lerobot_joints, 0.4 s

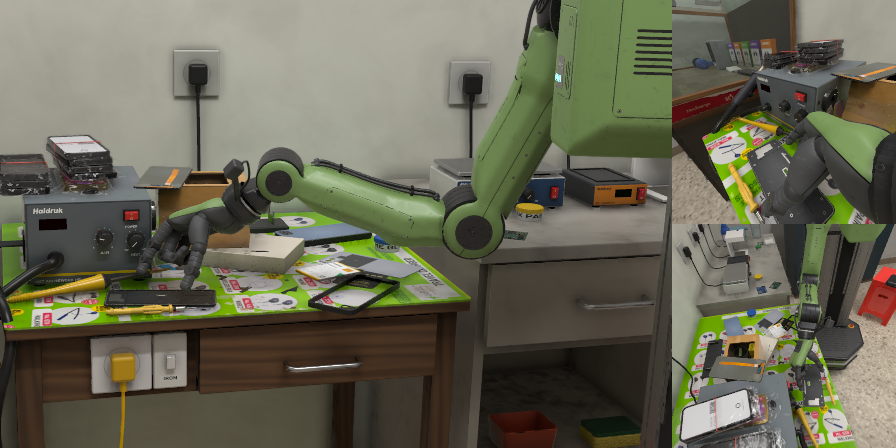R joints 17 7 91 -59 59, 641 -196 40, 42 42 -81, 70 -71 0, 60, tips 15 -4 124, 15 97 125, 6 43 74, -10 40 66. Torso joints 598. Camera 461 1363 527, -4 -97 -25, -100 3 3
{"j1.pos": 17.2, "j2.pos": 6.6, "j3.pos": 91.2, "j4.pos": -59.0, "j5.pos": 59.1, "grip.pos": 62, "thumb_x.pos": 14.9, "thumb_y.pos": -4.4, "thumb_z.pos": 124.4, "index_x.pos": 15.0, "index_y.pos": 97.4, "index_z.pos": 125.1, "middle_x.pos": 6.2, "middle_y.pos": 43.4, "middle_z.pos": 74.3, "ring_x.pos": -9.9, "ring_y.pos": 40.2, "ring_z.pos": 65.8, "t1.pos": 597.5}

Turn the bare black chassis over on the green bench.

{"j1.pos": 16.7, "j2.pos": 6.3, "j3.pos": 89.5, "j4.pos": -55.8, "j5.pos": 59.3, "grip.pos": 63, "thumb_x.pos": 14.8, "thumb_y.pos": -4.5, "thumb_z.pos": 124.3, "index_x.pos": 14.9, "index_y.pos": 98.3, "index_z.pos": 125.2, "middle_x.pos": 6.2, "middle_y.pos": 43.4, "middle_z.pos": 74.4, "ring_x.pos": -9.9, "ring_y.pos": 40.0, "ring_z.pos": 65.3, "t1.pos": 597.5}
